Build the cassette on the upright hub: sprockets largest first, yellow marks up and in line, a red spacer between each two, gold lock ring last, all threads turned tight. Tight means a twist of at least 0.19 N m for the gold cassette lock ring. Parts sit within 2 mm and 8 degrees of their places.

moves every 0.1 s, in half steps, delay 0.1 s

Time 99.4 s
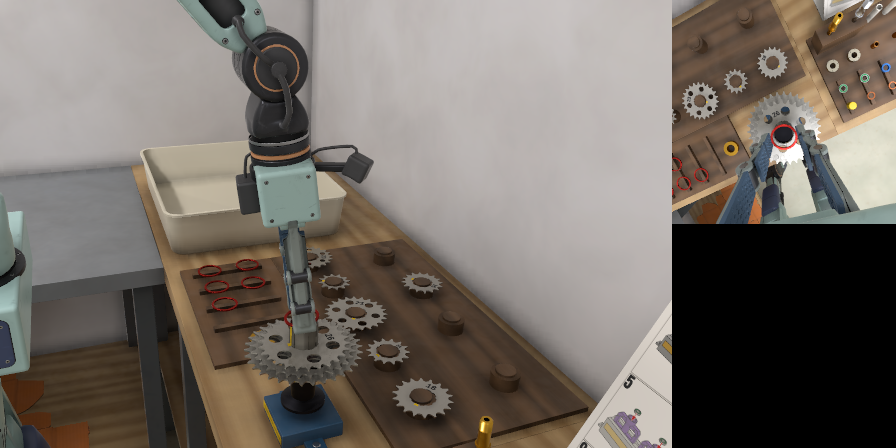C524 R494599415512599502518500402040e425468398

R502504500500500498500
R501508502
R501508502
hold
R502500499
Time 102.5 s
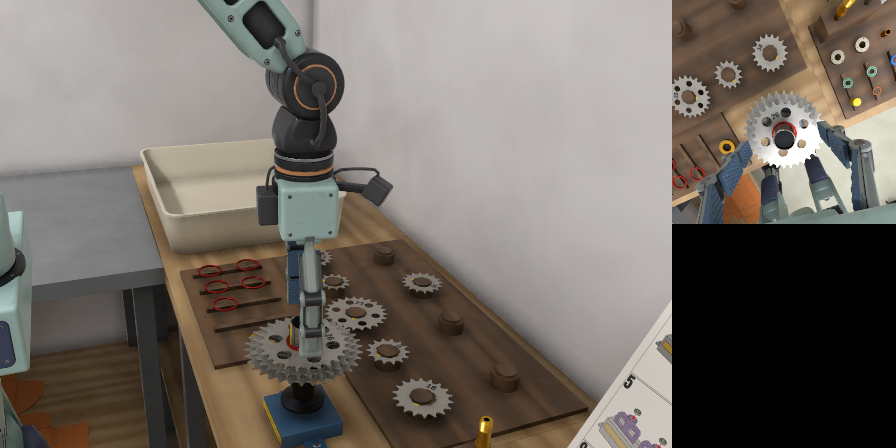C524 R495603415501600500518500402105e435472396

R514458549500478502500
R525490579500468502500
R533516591500464502500
R531526590500462500500e567534505
R528532585502462500500e568538509
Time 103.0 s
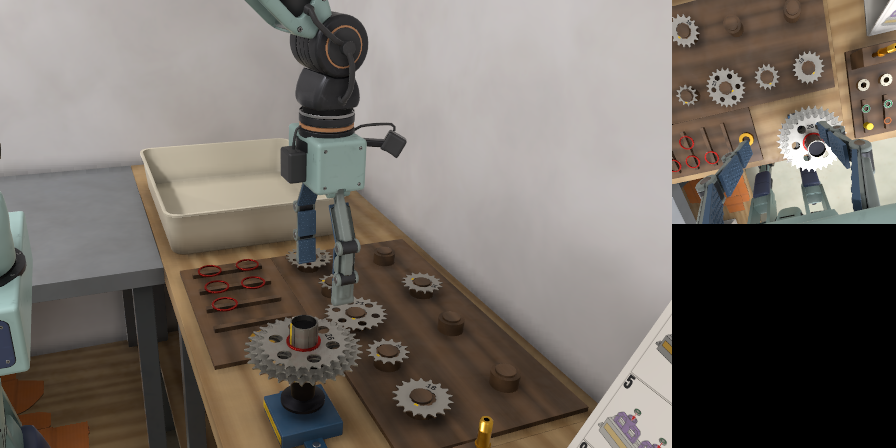C524 R502598433500600499543499410105e438473399

R530538586502464500500e569542520
R528544584500464498500
R527550581500464498500
R525556579502464499500
R525560572502464499500
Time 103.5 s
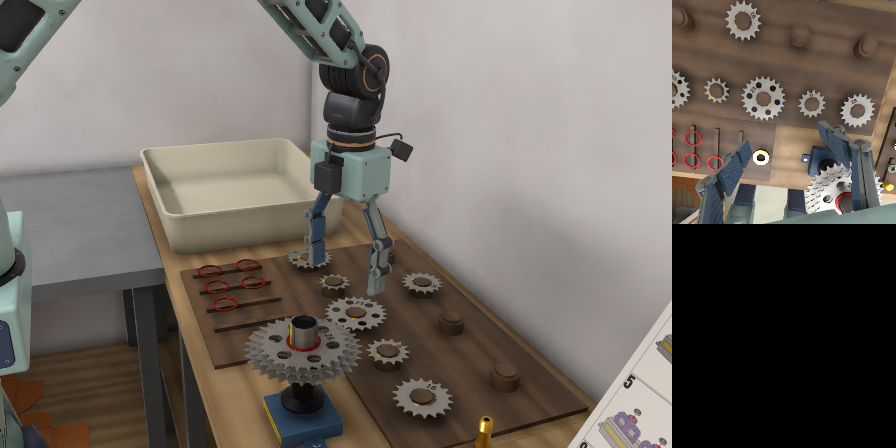C524 R509610456500600500572500431105e458485406

R523568564500462498500
R519574554500464498500
R512562534500474498500
R505544514500482498500
R501520502
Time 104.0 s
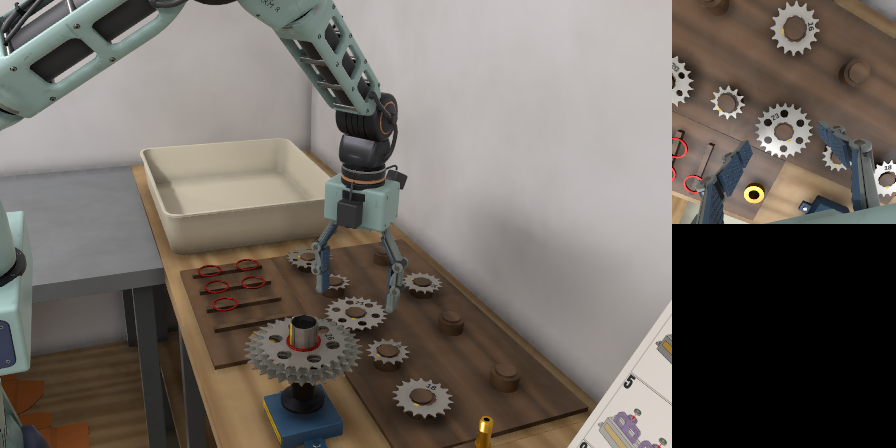C524 R514628470500600499590500456105e472501416

R502506500502498499500
hold
hold
R498508500500500500500
R500516498
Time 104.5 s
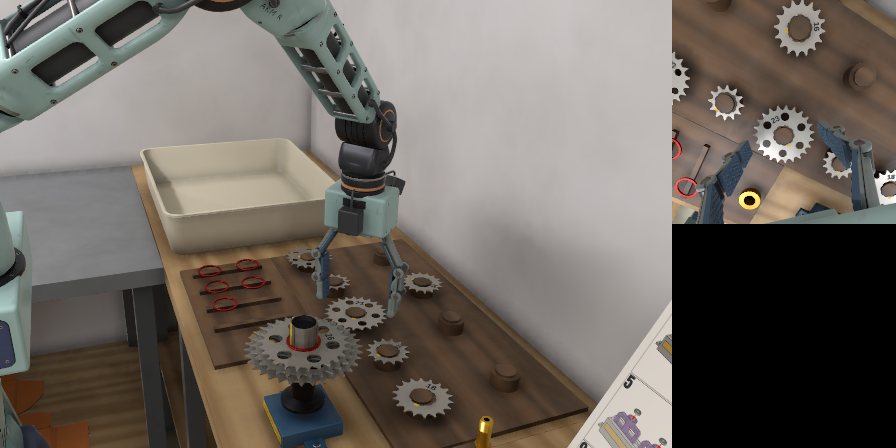C524 R514629470500600500591500458105e473503416

R500518498e509514498
R500516500
hold
hold
hold
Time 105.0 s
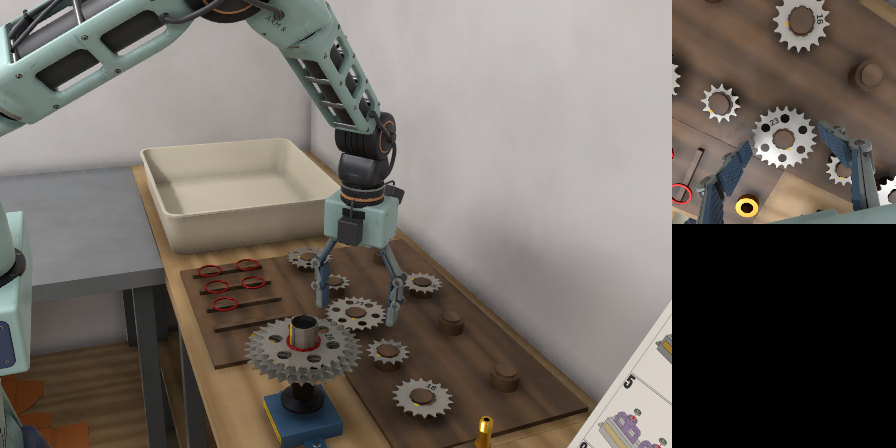C524 R514633470500600500591500458105e474506416

hold
R500500500500500500484
hold
hold
hold
hold
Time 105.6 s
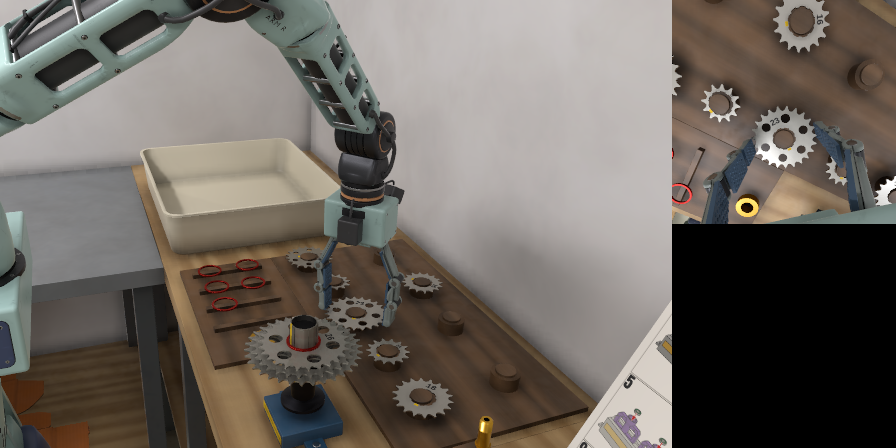C524 R514633470500600500591500458095e474505416

R500490500
R500476498500504500493
R496452491502514499500
R492432482502524499500
R487422464502530499500
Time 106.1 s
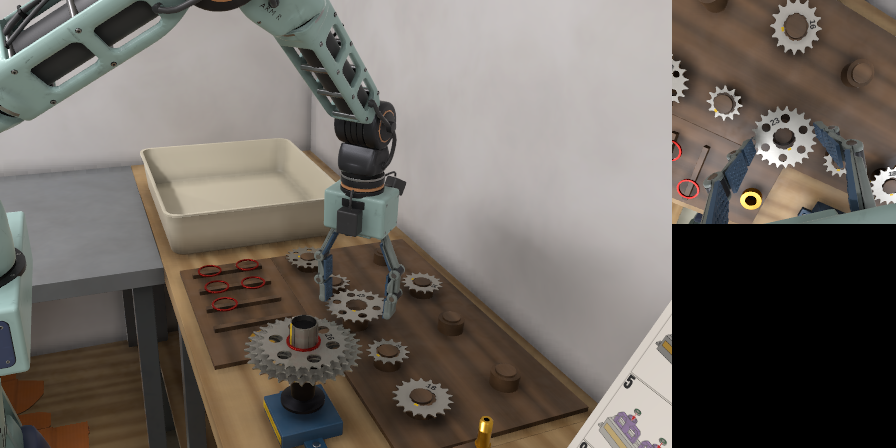C524 R514627469501600501588500453095e472501414

R480424449502534499500
R477430436504536499500
R474442432504534499500e437444455
R472450423502534499500e434448459
R471456420500534498500
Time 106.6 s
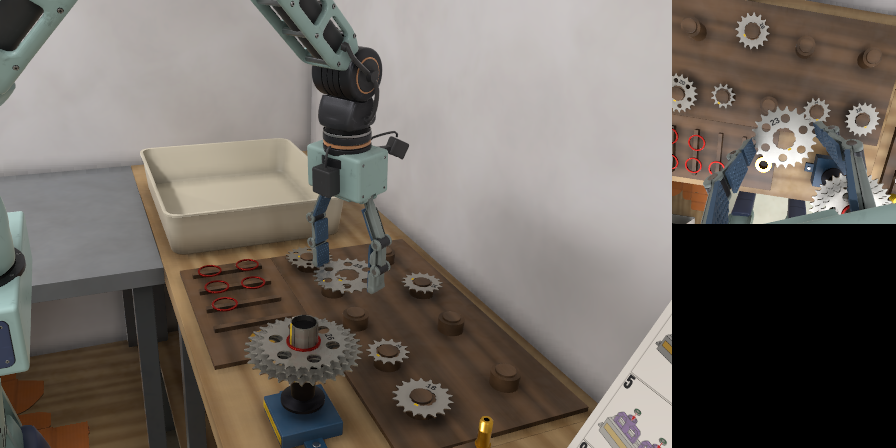C524 R509608455505600504569500428095e455483404

R470460416500534498500
R470468414502534499500
R468476414502534499500
R469482412500534498500
R470496416499534498500
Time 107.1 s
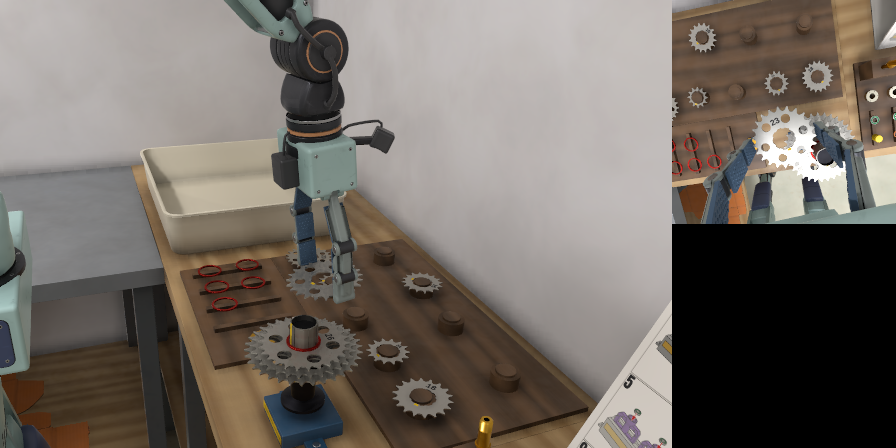C524 R500598432509599504542500409095e434471398

R472510423501532496500
R482518448500522498500
R492520475498512500500
R500514494498506500500
hold
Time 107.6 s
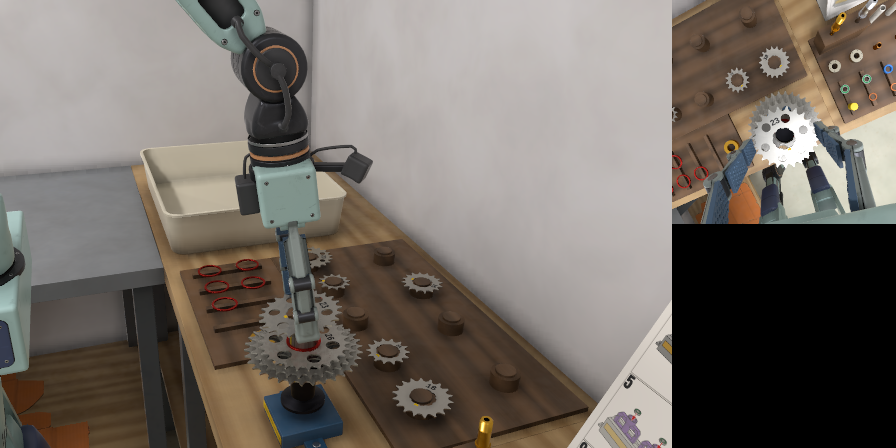C524 R494600415512599502519500402095e426468398

hold
R502504500
R504508501
R504506501
R504502501
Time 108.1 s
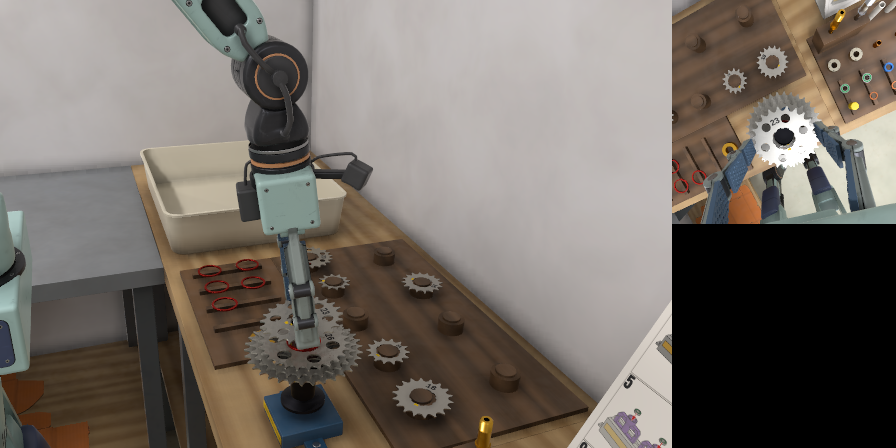C524 R495601415512599502518500402095e427468397

R504502501
R506502501
R504502501499500504500
R504504501498500508500
R502510500499500512500
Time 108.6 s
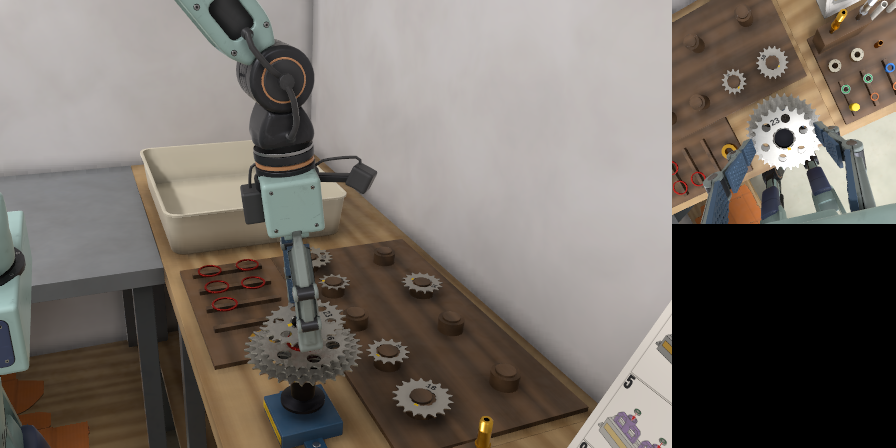C524 R495602415511599501518499402095e429469397

R500514500499500512500
R500518500498500510500
R498520500499500506500
R500518500
R500512500
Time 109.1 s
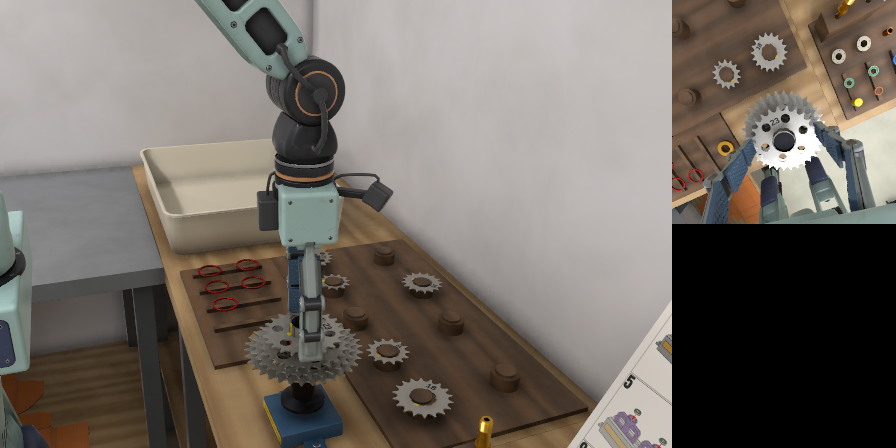C524 R496606415501600500518500402095e437473395

hold
R500502500500500502500
hold
hold
R500498500500500500510
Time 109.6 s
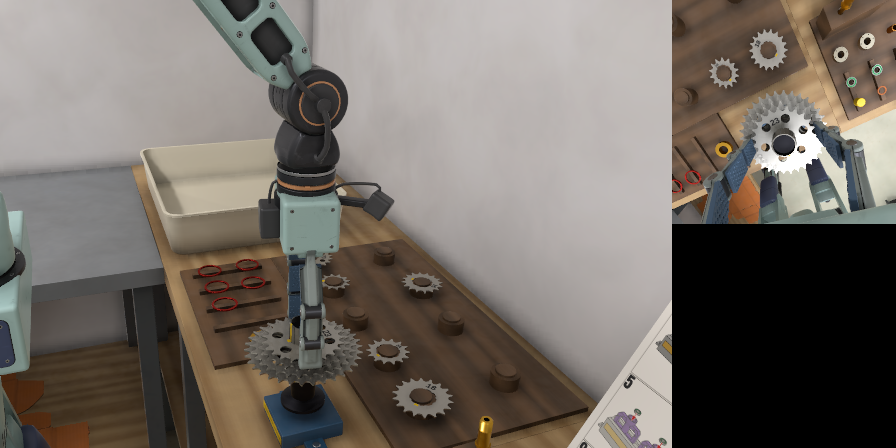C524 R496608415500600500518500402095e439474394

R500498500500500500508
hold
hold
R500498500
R498490500
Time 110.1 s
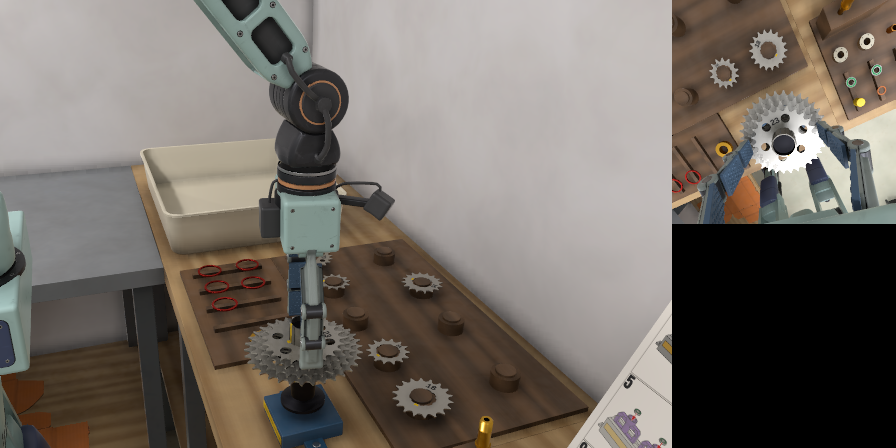C524 R496608415500600500518500402103e439474394

R498476501
R497452503500502500500e464484503
R493434513500506500500e450478512
R478448540500510500500e456478528
R461478571500512500500e470482536
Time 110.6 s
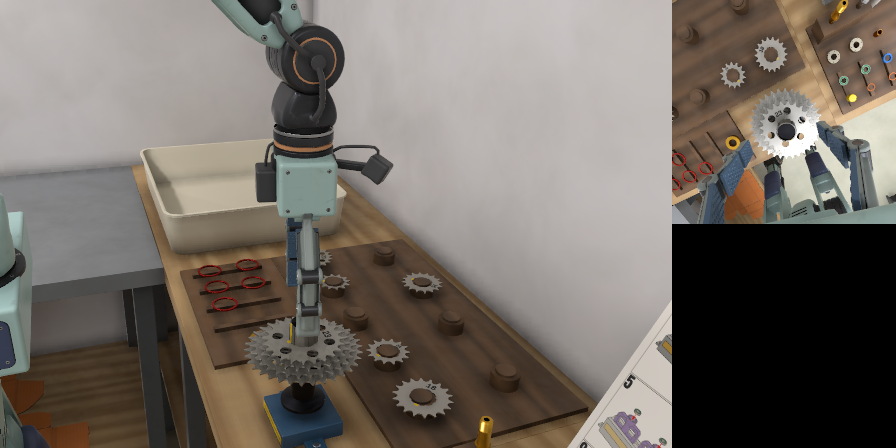C524 R494596417501600500514500401103e431470396

R454506583500514502500
R454524583500516500500
R456534584502516500500
R456538584502516500500
R457542580502516500500
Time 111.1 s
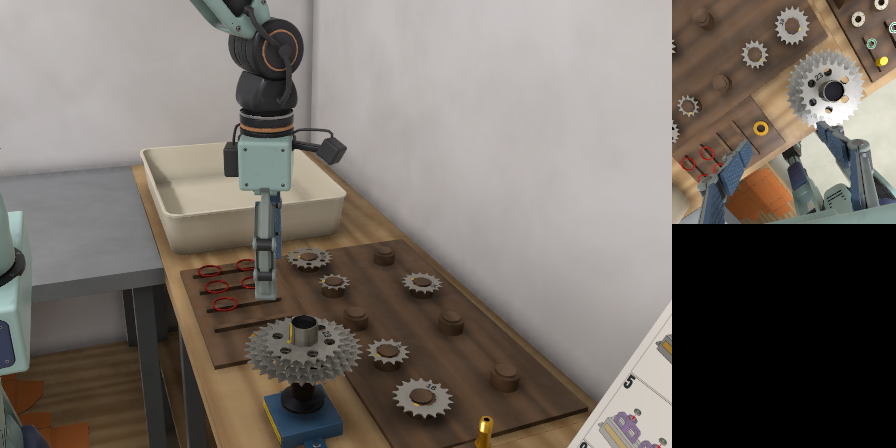C524 R482601440500600499500499400103e429468405

R458544576502516500500
R458548576502516500500
R458550578502514500500
R460550577502514500500
R461554575502516500500
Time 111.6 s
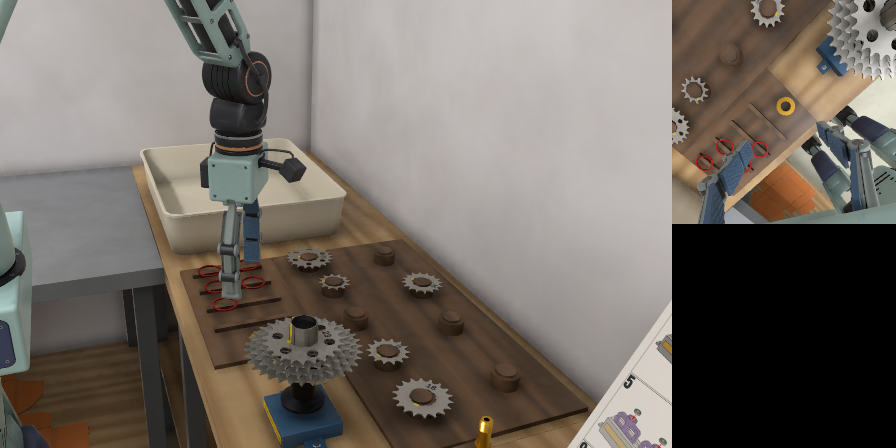C524 R471612459500600499487499401103e438472417

R463556571502516499500e532532568
R464556567502516499500
R473548549500512500500
R485534525500506500500
R493518511
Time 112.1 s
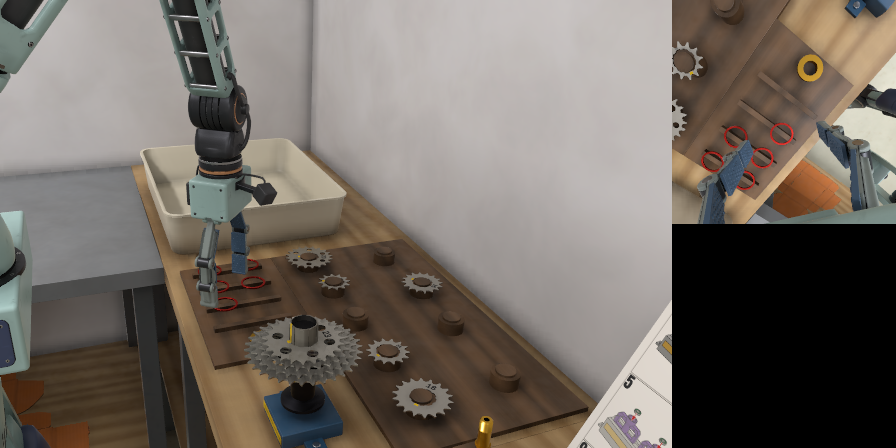C524 R461628478500600499472499404103e446481436

hold
hold
hold
R500504500500502500460
R500506500500502500460
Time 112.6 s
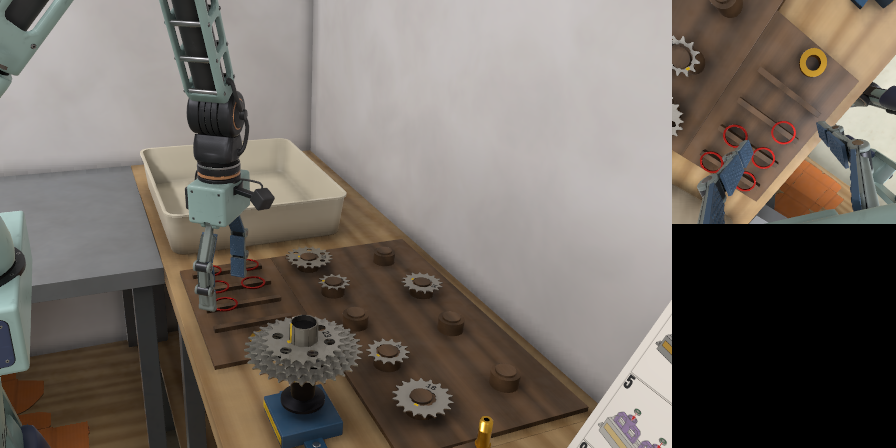C524 R461630478500600500472500404103e447482438

R500508500502500500460
R500508500502500500460
R500508498500500500469
R500508500
R500512500
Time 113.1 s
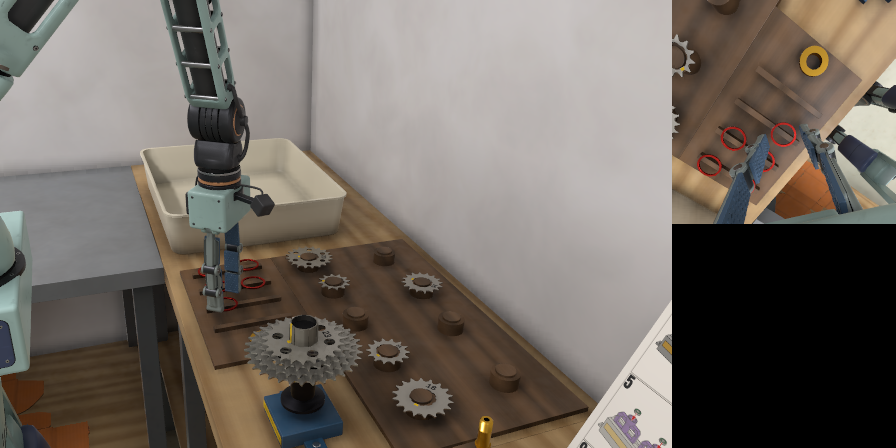C524 R461632478500600500471500404052e448483440

R500514500
R500510500
hold
hold
R500500500500500500486
hold
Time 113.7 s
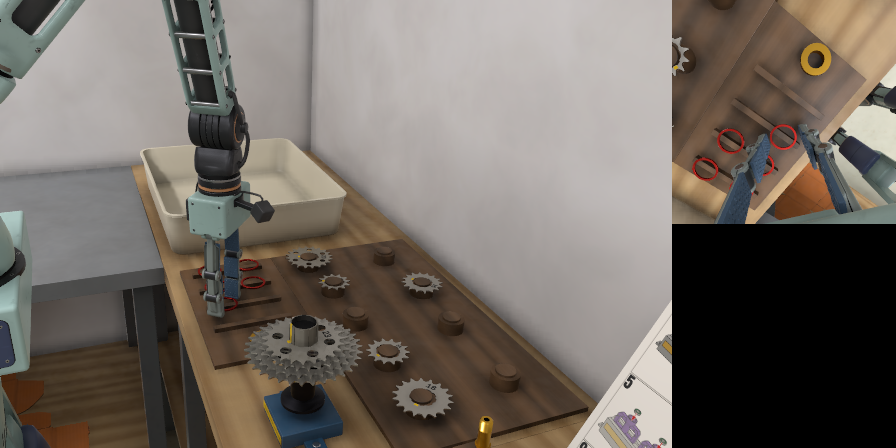C524 R461634478500600500471500404049e449485441

hold
hold
hold
hold
R500498500500500500492
R500488500
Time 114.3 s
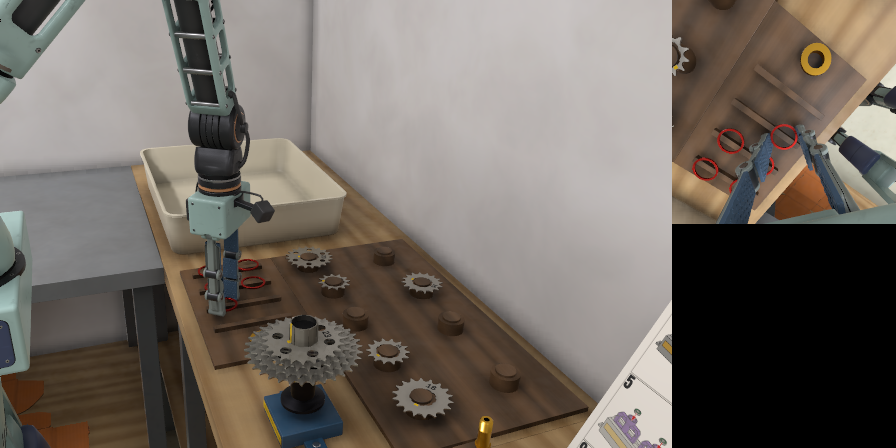C524 R461634478500600500471500404041e449485441

R503474497500498498500
R509452482499492498500
R517432465499488498500
R528426445499486498500
R535430428499484498500
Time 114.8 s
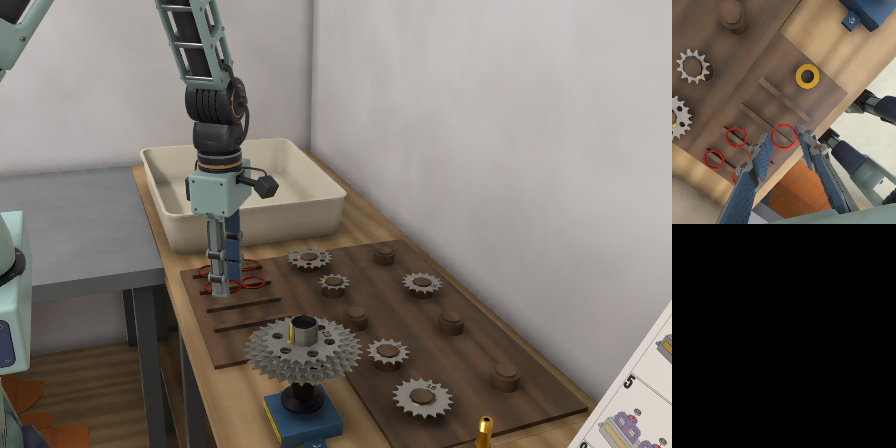C524 R464622473502600500478501403041e443478433

R539440421499482498500e460466422
R542444416499482496500e456472431
R544450414499484496500e452476445
R545454412497484497500e454482455
R547458411497484495500e457486464
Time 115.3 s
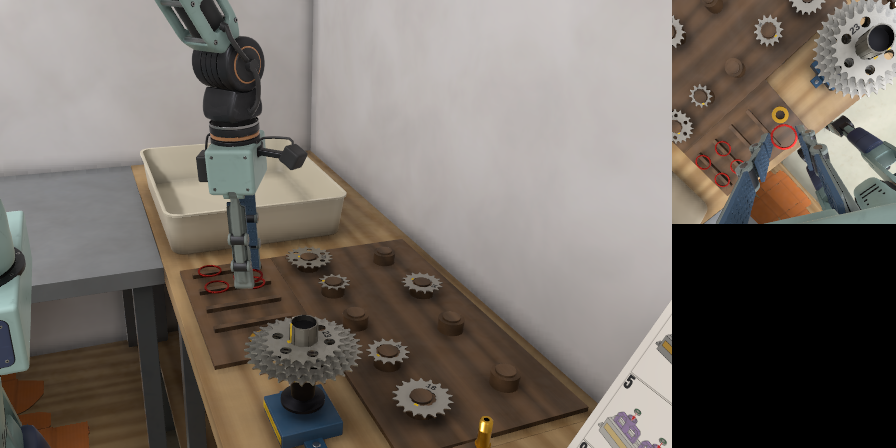C524 R475606451506600501494501400041e431469413

R548462409499482496500
R546470408499482496500
R548476407499484496500
R547484411499484496500
R543496418499484496500
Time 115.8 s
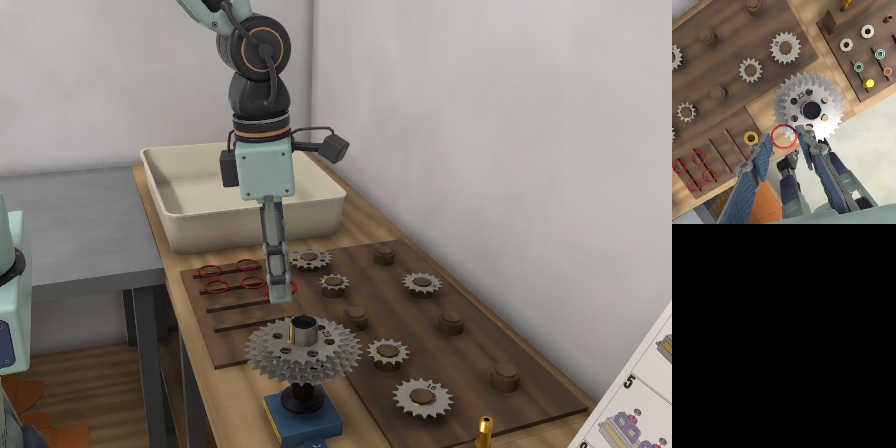C524 R489597425510599502510501400041e422466404

R531510442497488495500
R516518471499494498500
R504512491
R500504498
hold
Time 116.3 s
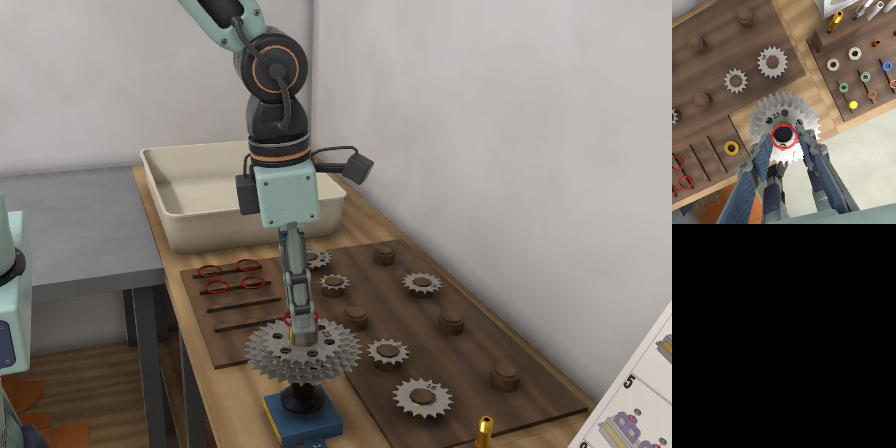C524 R494599414512599503517501401041e425467398

hold
R502504500
R501508502498498500500
R501506502
R502502500
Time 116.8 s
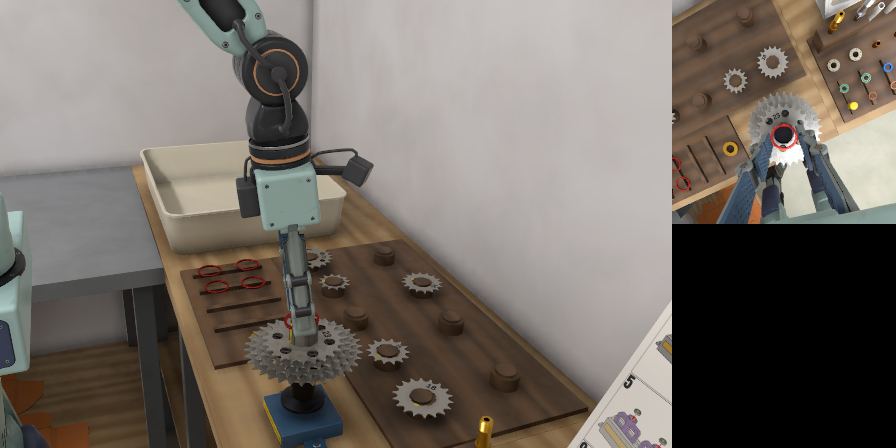C524 R494600415512599502518500402041e426468398

R502500500
R504502501
R504504501500500502500
R502506499499500506500
R500510498499500512500
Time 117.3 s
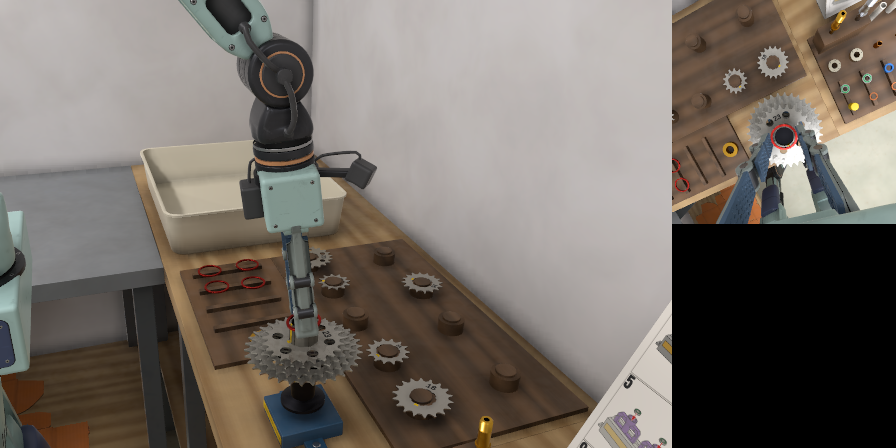C524 R495601415511599502518500402041e427468398

R500514500498502516500
R500516500497500514500
R498518500498500508500
R498516500
R498510500
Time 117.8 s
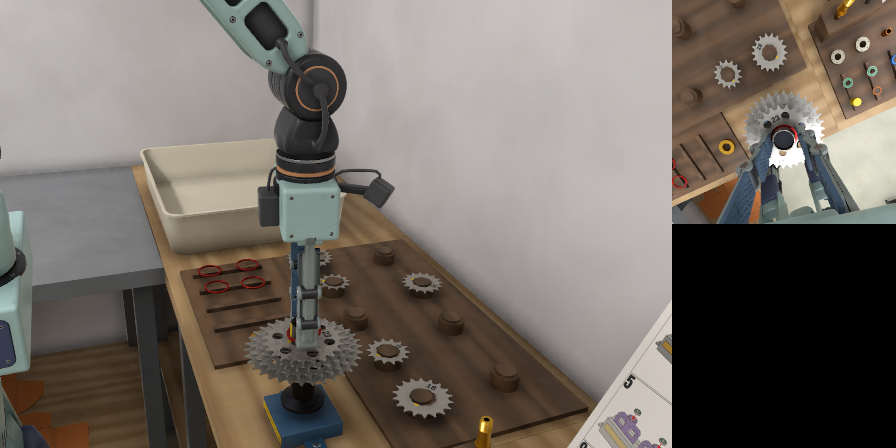C524 R496605415501600500518500402040e436472396

R498506500
R498502500500500502500
hold
hold
R498500500500500500540
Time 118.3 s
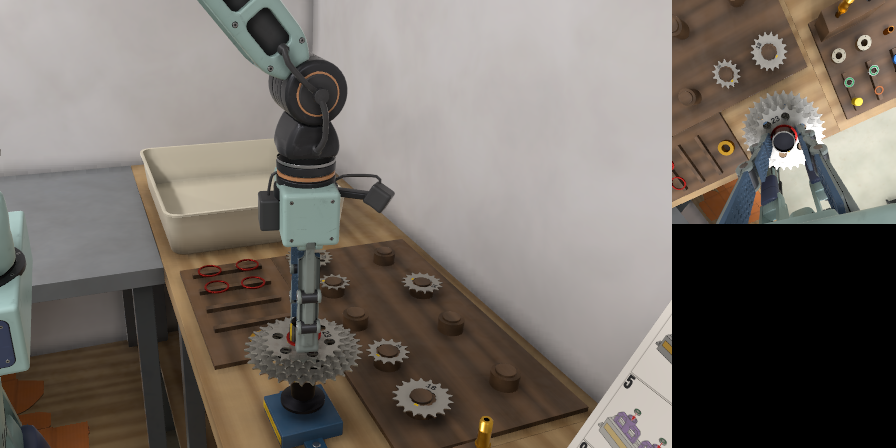C524 R496606415500600500517500402040e437473396

R498500500500500500540
R500500500500500500540
R500500500500500500539
hold
hold
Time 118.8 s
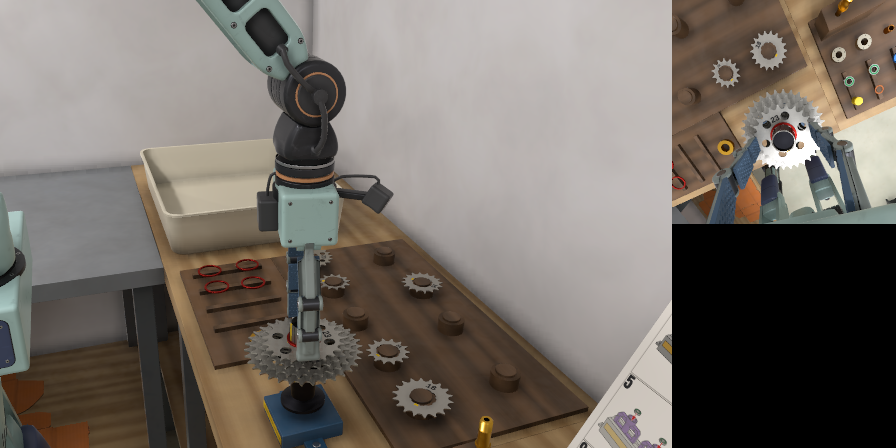C524 R495606415500600500517500402082e437473396

hold
hold
R502494500
R500484500
R498468508
R498448522
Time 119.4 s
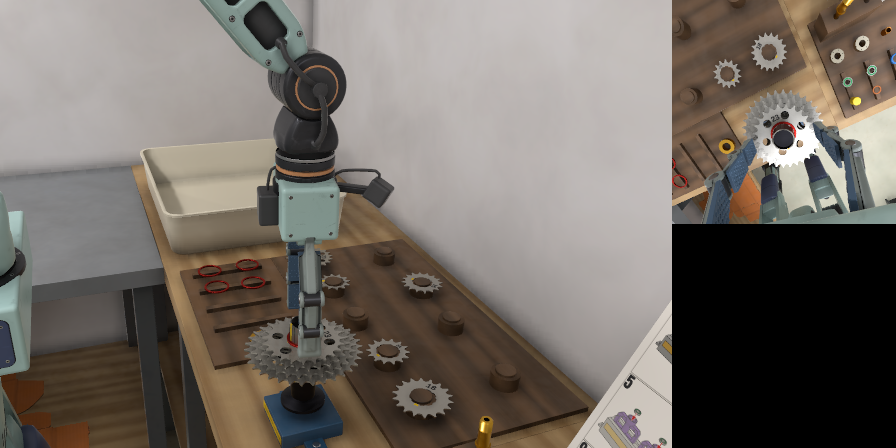C524 R495603415500600500517500402093e435472396

R500454548500498500500e480490515
R499478578
R499502595
R499512601
R499516601
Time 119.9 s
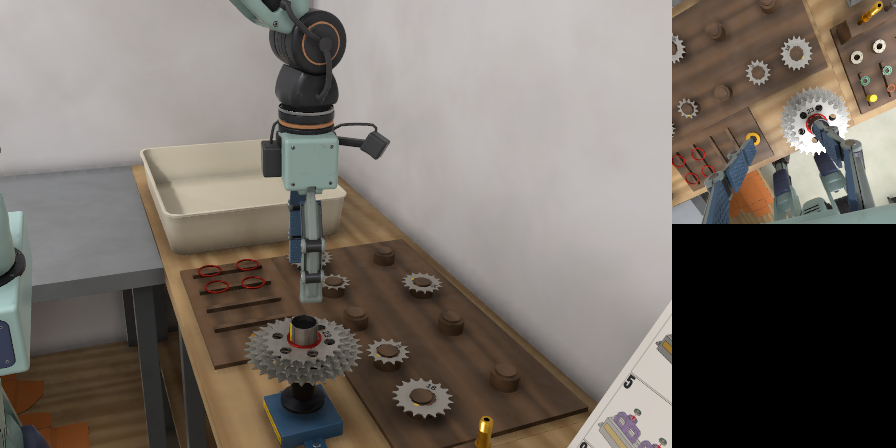C524 R495597433500600500518500402093e433470402

R499520601502498500500
R500522599
R500524599
R497526600e545528542
R498528597500498498500e545532544
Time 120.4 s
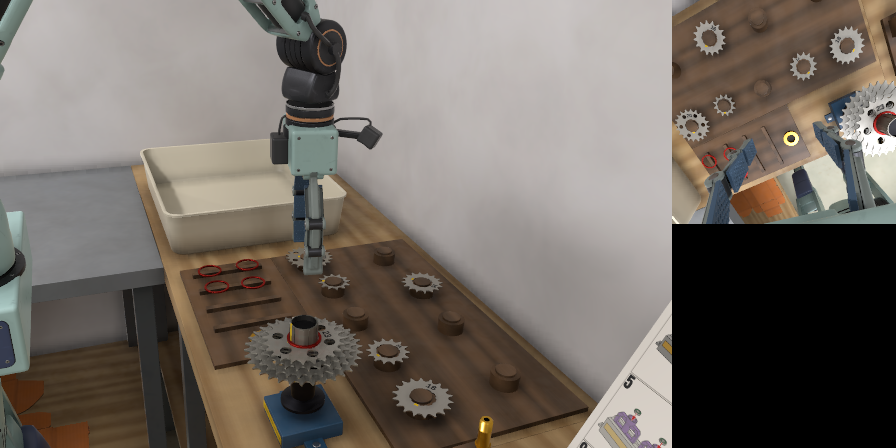C524 R495603461500600500519500402093e445476412

R500530597
R499530595
R498530597502498499500
R499534595
R499536595
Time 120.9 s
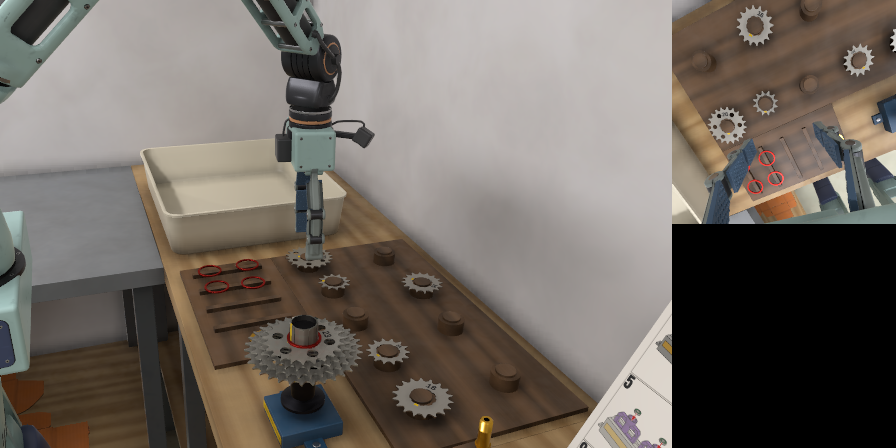C524 R494611488500600499521499402093e456486427

R499538595
R500542591502498499500
R500550589
R501548570e518558550
R499540545e513542530
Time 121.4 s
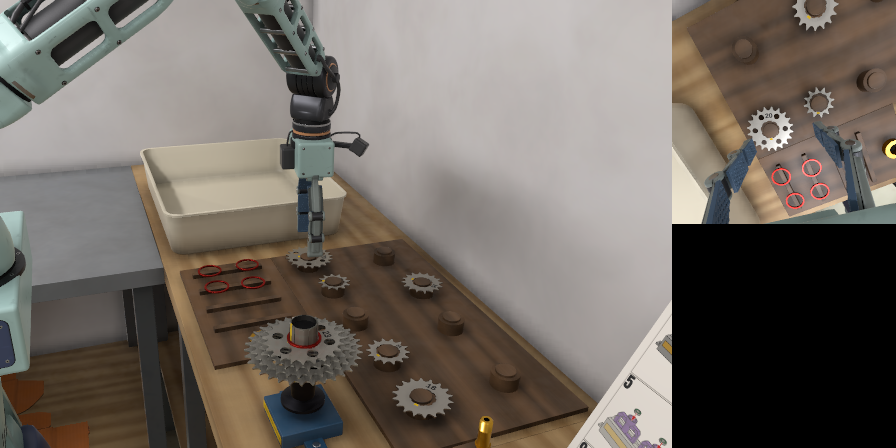C524 R494624513500600499521499402093e462501447

R501526521e506522516
R500510506e502506507
R500502500
hold
hold
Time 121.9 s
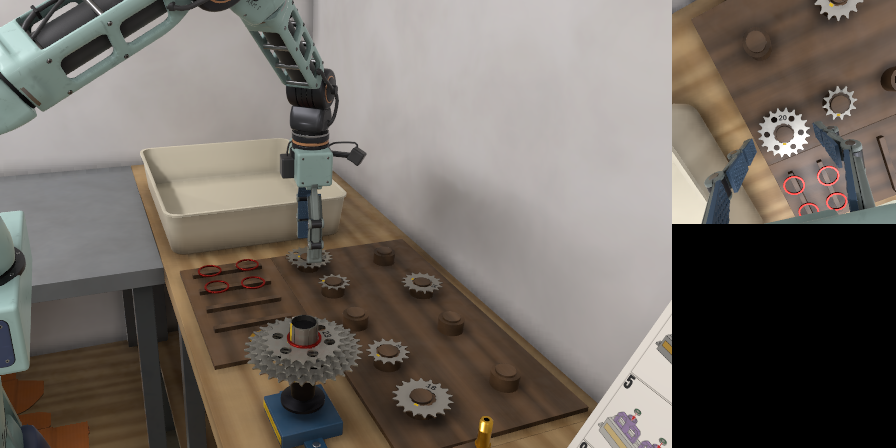C524 R494628517500600500521500402093e464507451

R500510500
R500520500500498502500
R500522500
R502516499
R500510500
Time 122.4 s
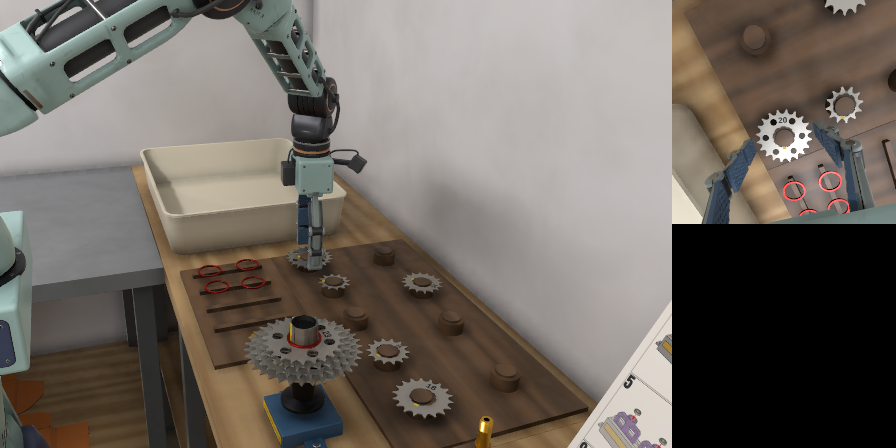C524 R494632517500600500522500403093e465509452

hold
R500500500
hold
R500500500500500500484
R500500500
hold
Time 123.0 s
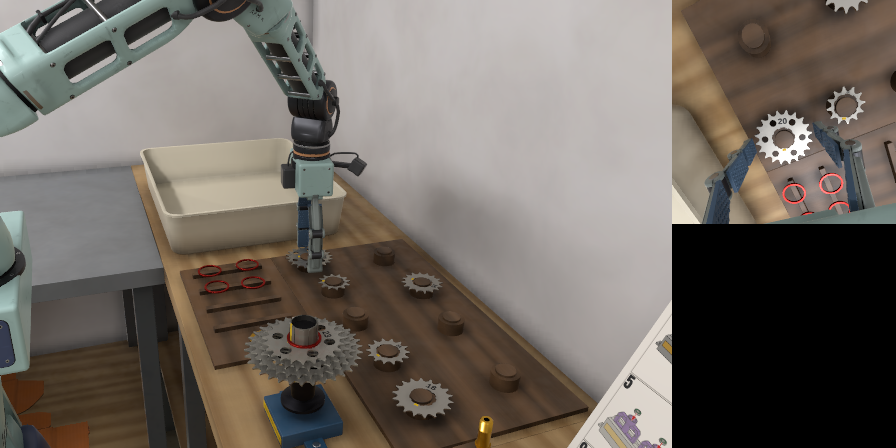C524 R494633517500600500522500403093e465510452

hold
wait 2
R500498500500500500493
R500488500500500500504
R500478494
R500464469500496498500
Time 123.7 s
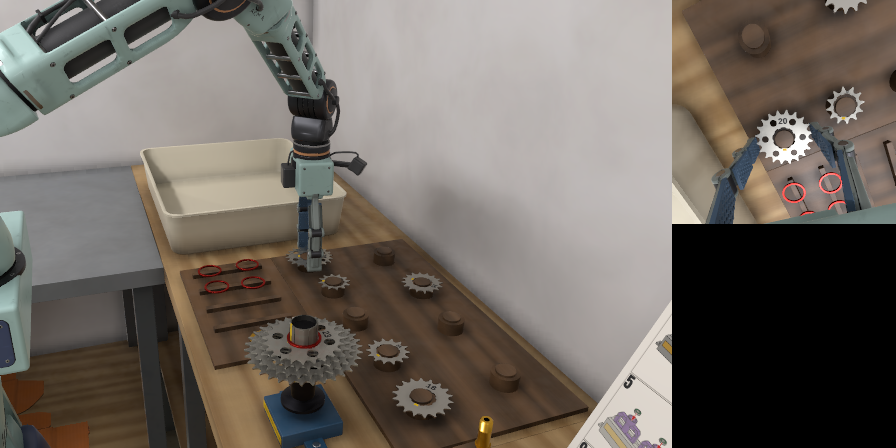C524 R494632517500600500522500403083e465509452

R500454442500494498500
R501450422500492498500
R499454413500492498500
R500456409500490498500
R501456407499490498500
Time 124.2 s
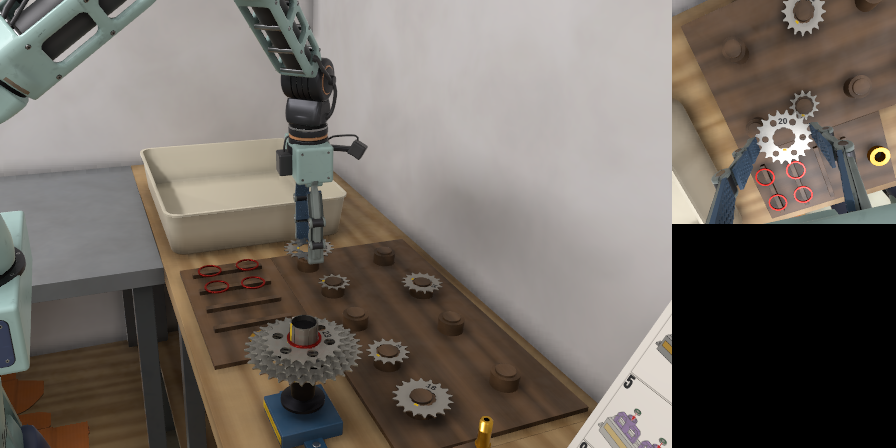C524 R494620501502600501528501404083e461495439

R501460405498492500500e473454429
R501462407498492500500e471460429
R501464407500490498500e465460433
R501464407500490498500
R502466403499492498500
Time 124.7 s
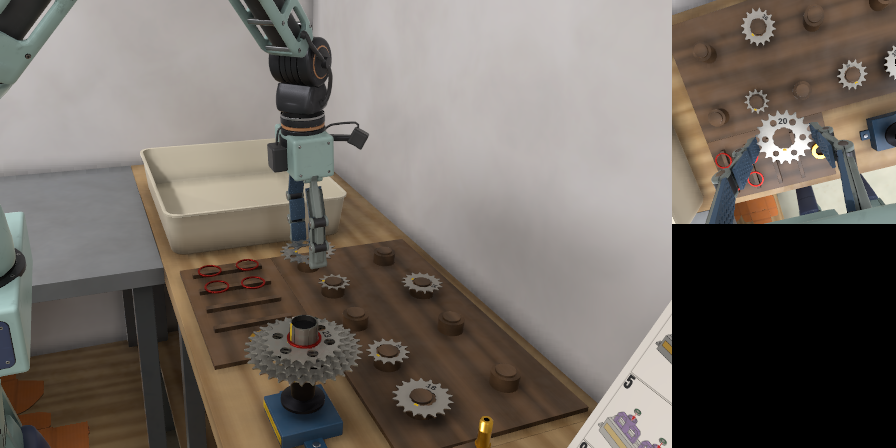C524 R494610478505600502536500407083e452481419

R499468405498492500500
R499470405500492500500
R502472403500492498500
R502474403500490498500
R501476405500490498500e453484459
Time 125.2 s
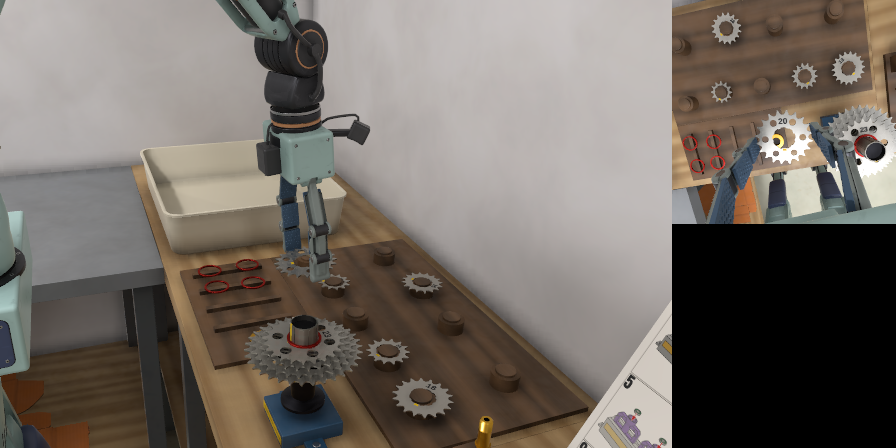C524 R494600448507600504544500410083e437472405

R500480401500492498500
R501488399500492498500
R501502405500492498500
R500516418498492500500
R499522446498494500500
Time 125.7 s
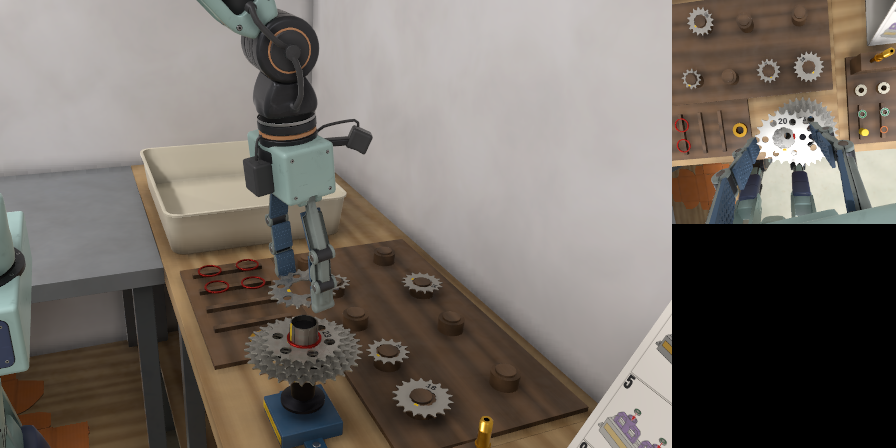C524 R495596422509599507552501414083e426468395

R500524475
R500514494498498500500
hold
R500500500
hold
